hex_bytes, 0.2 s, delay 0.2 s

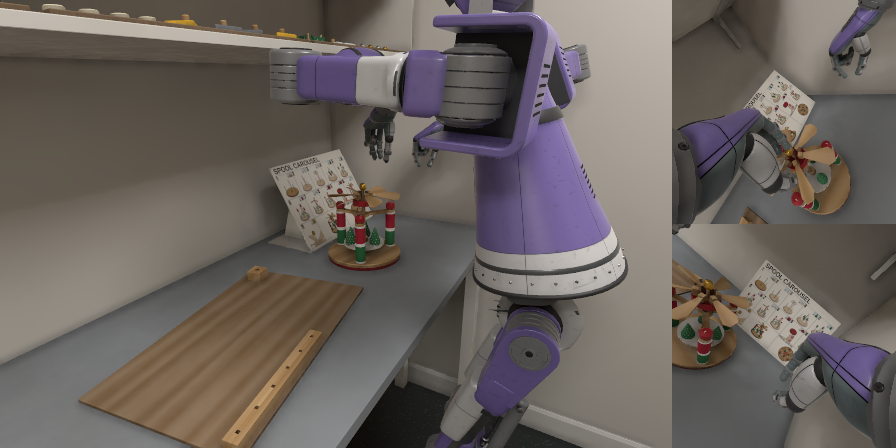R 284 249 1295, 0 100 -1, -92 0 39, 7, tips 15 31 124, 15 63 125, 6 43 74, -10 40 66. L 117 180 1060, 0 100 1, 34 1 -94, 36, tips 15 -21 124, 24 -73 126, 6 -73 126, -10 -40 66. Base. Camera 501, -1 33 94, 100 4 0

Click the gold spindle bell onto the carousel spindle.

800800800800800800EC480080080080080080080080080080080080083B8D38C08008008009F3800800800800800800800800800800800800800800800
